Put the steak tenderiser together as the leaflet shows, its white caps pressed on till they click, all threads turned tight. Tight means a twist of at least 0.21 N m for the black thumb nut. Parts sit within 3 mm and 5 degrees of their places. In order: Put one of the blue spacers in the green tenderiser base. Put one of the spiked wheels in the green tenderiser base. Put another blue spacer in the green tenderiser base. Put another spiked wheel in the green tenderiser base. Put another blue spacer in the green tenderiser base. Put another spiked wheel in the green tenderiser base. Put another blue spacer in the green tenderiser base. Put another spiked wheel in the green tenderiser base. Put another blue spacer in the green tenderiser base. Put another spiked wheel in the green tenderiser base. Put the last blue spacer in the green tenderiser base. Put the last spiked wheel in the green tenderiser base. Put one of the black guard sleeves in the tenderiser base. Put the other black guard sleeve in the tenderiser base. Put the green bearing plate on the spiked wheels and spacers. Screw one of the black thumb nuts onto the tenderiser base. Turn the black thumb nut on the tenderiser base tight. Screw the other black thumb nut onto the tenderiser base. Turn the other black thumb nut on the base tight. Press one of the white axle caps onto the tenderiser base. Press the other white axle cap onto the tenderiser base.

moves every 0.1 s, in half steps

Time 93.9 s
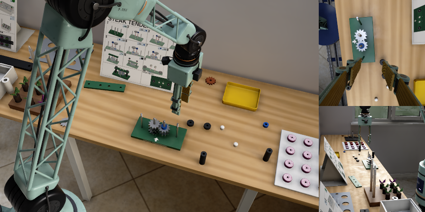C551 R527769471498600500551501586063e463608413

R616532509500492497500
R617530510500492494500
R617532510500494494500
R616532509501494496500
R617532507502494494500
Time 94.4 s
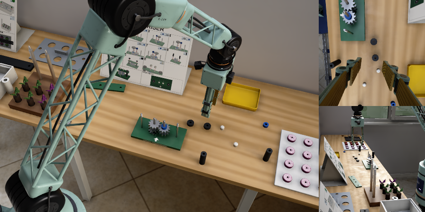C551 R559777473497600499545502589063e485621420

R616532509502494494500
R617530510501494493500
R617532510500492494500
R617532510501492496500
R617532510501494496500
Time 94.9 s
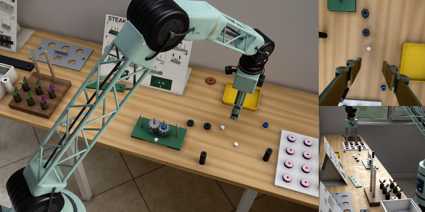C551 R589784476497600499539502592063e505637425

R616532509502494494500
R616534509502494494500
R613538509502494494500
R597546509501494496500
R577552505
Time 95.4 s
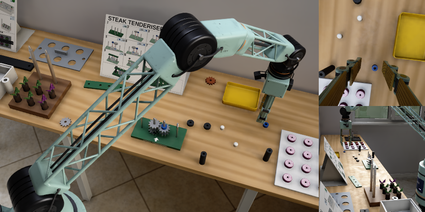C551 R615791478497600500534501594063e525657429

R550554503501498493500
R526550501501498493500
R508532499
R503514500
hold
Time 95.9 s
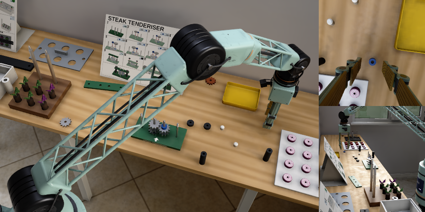C551 R624802478499600499532501595063e530665430

hold
R502520501501500498481
R502538501
R502546501
R500536500
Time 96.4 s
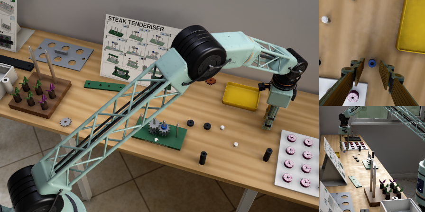C551 R624808478500600500532500595044e531667431

R500518500
R500508500
hold
hold
R500500500500500500467
